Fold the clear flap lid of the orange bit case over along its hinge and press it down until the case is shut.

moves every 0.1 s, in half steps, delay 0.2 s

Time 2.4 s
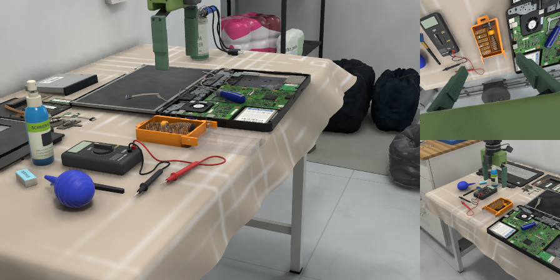C522 R487557494500600500542500591104e564425442

hold
R499500498
R498500496 B500499500
R497500495 B500497500
R496500493 B500495500
R494500489 B500494500
R493500486 B500493500
R494500485 B500492500
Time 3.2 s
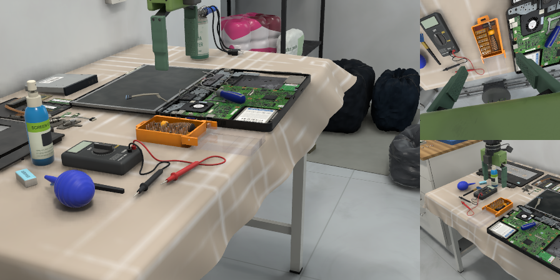C522 R487557494500600500542500591104e564425443

R493500483 B500491500
R493500481 B500489500
R491500478 B500488500
R490500476 B500487500
R489500474 B500486500
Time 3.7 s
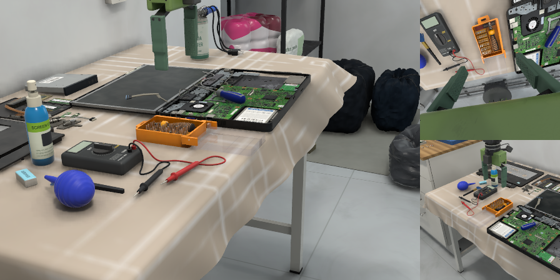C522 R487557494500600500541500591104e565424444

R486500473 B500486500
R488500472 B500485500
R487500471 B500484500
R487500471 B500484501
R486500469 B500484500
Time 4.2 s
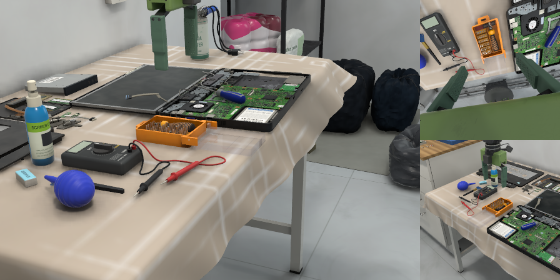C522 R487557493500600500542500591104e566423447

R486500469 B500483500
R487500471 B500483500
R486500469 B500483500
R485500467 B500483500
R487500471 B500483500
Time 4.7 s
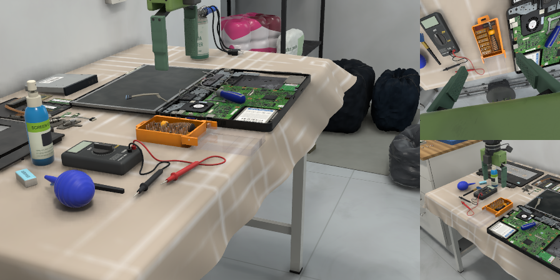C522 R487557494500600500541500591104e567423450

R488500472 B500484500
R487500471 B500485501
R487500471 B500485501
R489500474 B500485500
R489500479 B500486500
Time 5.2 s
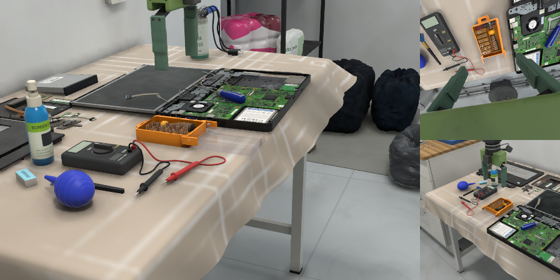C522 R487557493500600500541500591104e569423453

R489500479 B500487500
R490500476 B500489500
R492500480 B500490500
R491500482 B500491500
R493500486 B500492500
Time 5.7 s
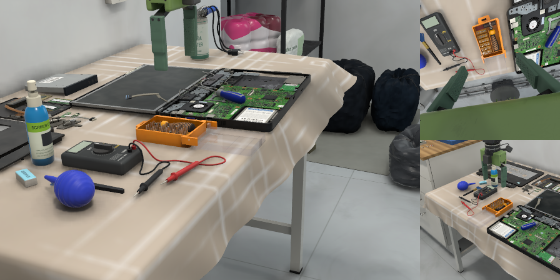C522 R487557493500600500541500591104e570423456

R496500488 B500493500
R497500490 B500494500
R496500493 B500496500
R497500495 B500497500
hold
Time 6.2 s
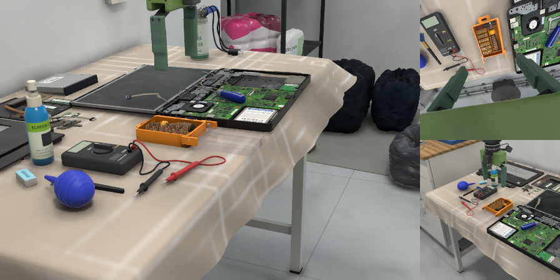C522 R487557493500600500541500591104e571423457

hold
hold
R519506493504500507500
R542514485505500513500
R560518478508498520500
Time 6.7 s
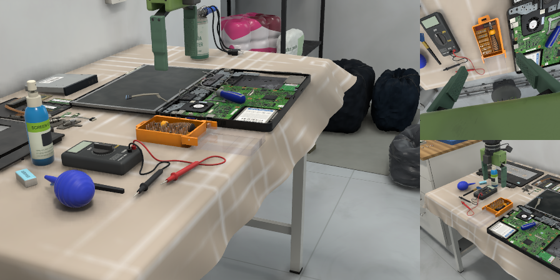C522 R487557493500600500541500591104e571423458

R568528474510498524500
R575532470511500526500
R576534472511500526500
R572540474511498526500
R564544476511498526500
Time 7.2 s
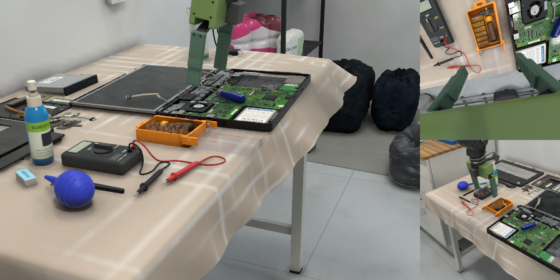C522 R502563487481598508541500591104e580411454

R549542481508500520500
R531534486507500514500
R515518494
R504506498501500502500
hold
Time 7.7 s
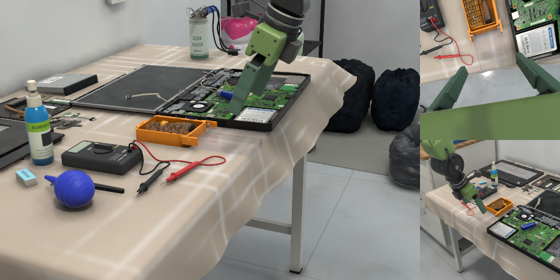C522 R517574481462591517540500592104e581409454

hold
R500514500504500512494
R500528500510500524500
R500540500512500528500
R500540500513500529500
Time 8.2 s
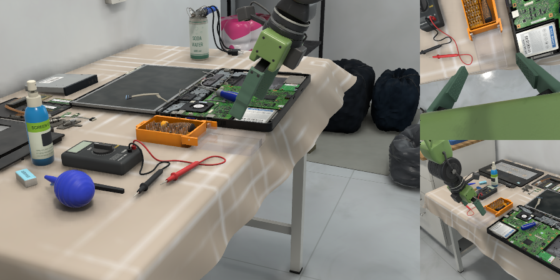C522 R518575481460590517540500592104e580410454

R500544500513500529500
R502546499512500528496
R502542499507500517500
R500534500504500507495
R500524500501500502500
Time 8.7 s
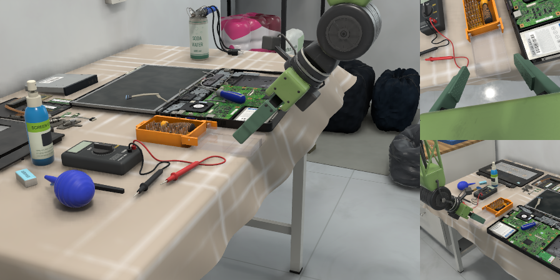C522 R518587481437573527540500592094e569426459

R500518500
hold
hold
R500500500500500500493
hold
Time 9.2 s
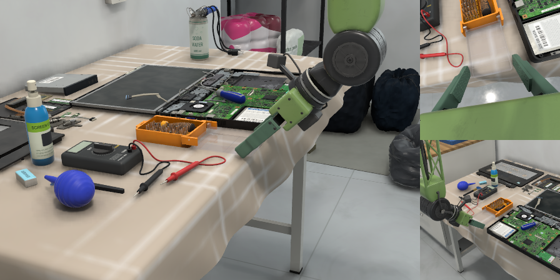C522 R518593481435571528540500592089e564433461

hold
hold
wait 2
R500488500494500485500
R500476500487500471500
R500466500485500467500
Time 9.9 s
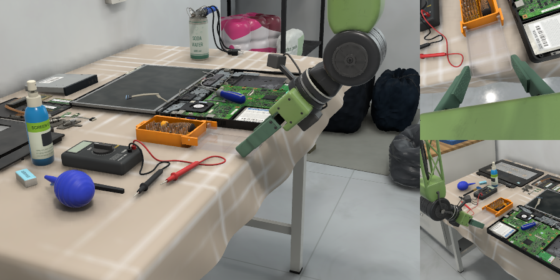C522 R518593481436572528540500592084e564433461

R498468501484500465500
R496468502486500464500
R493466504486500464500
R490470503484500465500
R488468504485500467500
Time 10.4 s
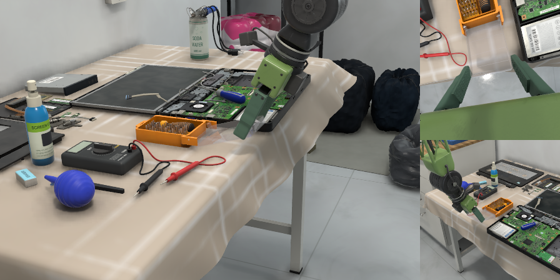C522 R518585481459589518540500592084e574418457

R488470506485500467500
R486474507487500466500
R483476507487500466500
R481476507485500467500
R480478508485500467500
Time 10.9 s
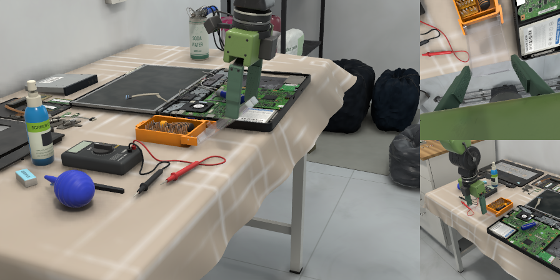C522 R515577483492600504540500592084e576415456

R478478509485500467500
R476482510487500466500
R476484510487500466500
R476486510485500467500
R474488511485500467500
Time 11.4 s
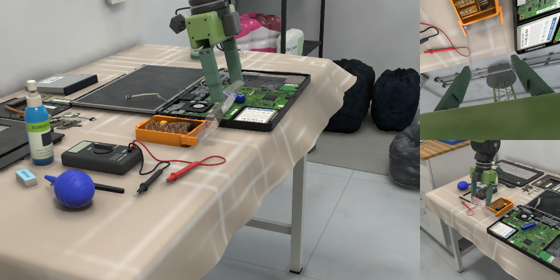C522 R509570485524597490540500592084e570425459

R472490512485500467500
R472494510484500465500
R471496513485500467500
R471498513487500466500
R472500512487500466500
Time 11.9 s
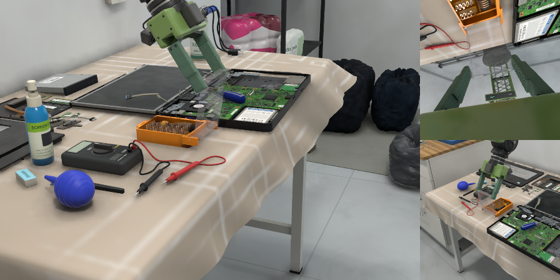C522 R503566487550584478540500592084e558445464

R470502511486500469500
R463506515491500482500
R454510519499500498500
R447518523506500515500
R440528527511500526500
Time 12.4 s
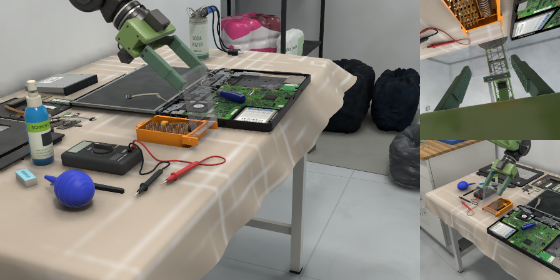C522 R493566492570565470540500592084e546475469

R437540526514500531500
R439550525514500536500
R447558523515500537500
R452560520515500537500
R461560516516500535500
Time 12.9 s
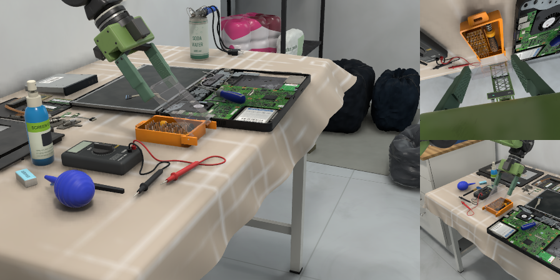C522 R479573498554580476540500592084e544482470

R471556513515500533500
R481542507513500529500
R491530505510500524500
R496516502506500515500
hold
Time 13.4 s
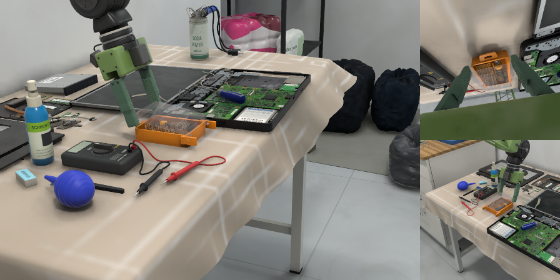C522 R470588502527596488540500592084e546474469

hold
R500502500501500502500
hold
hold
R500502500500500500510
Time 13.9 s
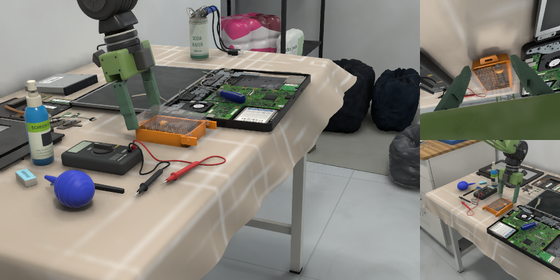C522 R470589502522597490540500592084e548470469

hold
hold
hold
R500496500501500502500
R505482497506500512500
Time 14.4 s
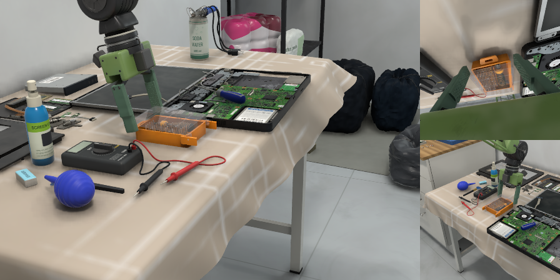C522 R470589502522597490540500592094e548470469

R511466494510500524500
R515460494513500529500
R513478495512500528500
R509490495507500519500
R504494498
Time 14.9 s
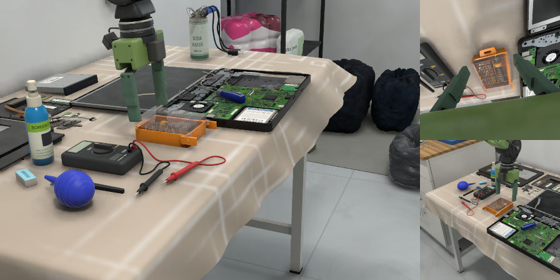C522 R472584501508600497540500592094e553455466

hold
R498500501500500500460
R500500500500500500460
R500500500500500500460
R500500500500500500464
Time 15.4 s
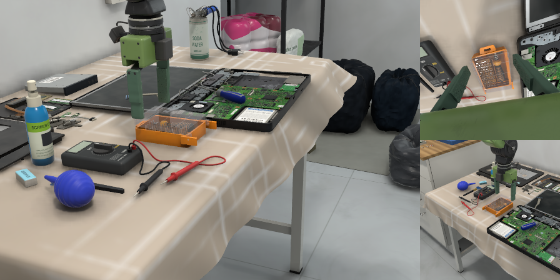C522 R473582501500600500540500592087e556448465

hold
hold
R500502500
R500512500
R500524500
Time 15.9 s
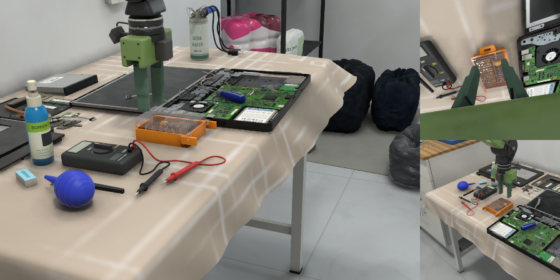C522 R473583501500600500540500592045e556448465

R500526500
R500522500
R500518500
R500522500
R502524499
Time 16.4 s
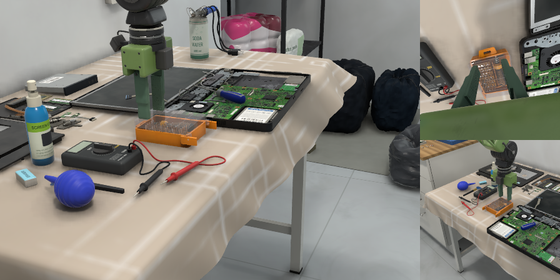C522 R473587501499600500540500592045e555450465

R502528499
hold
hold
R502504499
R502478499499500498540
R505440497500500500540
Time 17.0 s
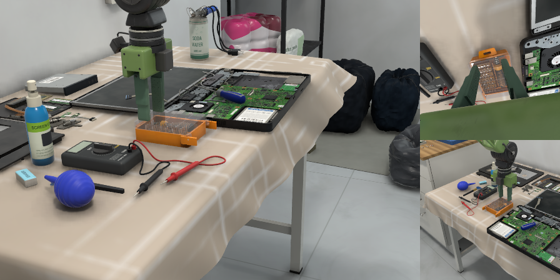C522 R473587501499600500540500592045e555451465

R512406496500500500540
R520394492500500500540
R528400488500500500534
R533410485
R529428487
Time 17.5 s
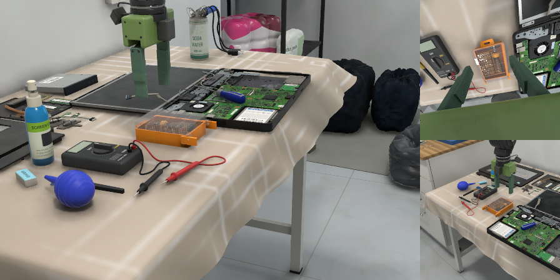C522 R475571500500600500540500592085e561439463

R519460493
hold
hold
hold
hold
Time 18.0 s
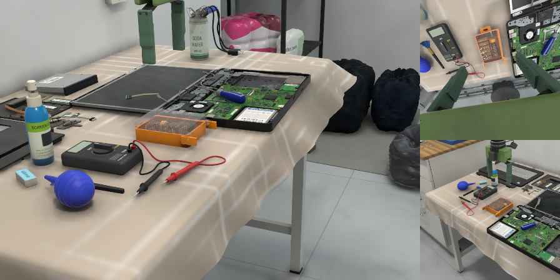C522 R481555497500600500540500592104e569426460

hold
hold
hold
hold
hold
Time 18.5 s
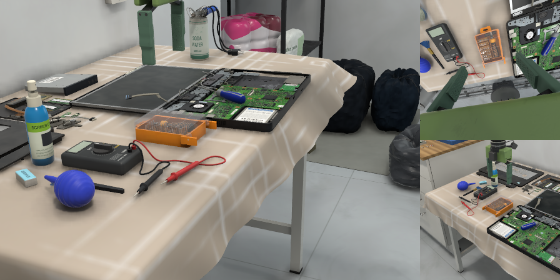C522 R481555497500600500540500592104e568427460

hold
hold
hold
hold
hold
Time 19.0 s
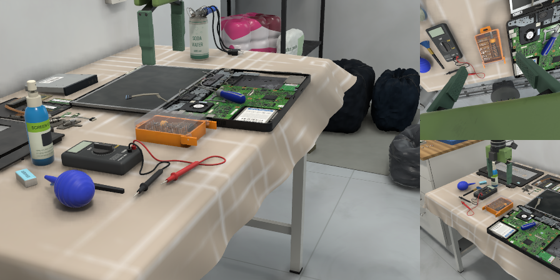C522 R481555497500600500540500592104e568427460

done
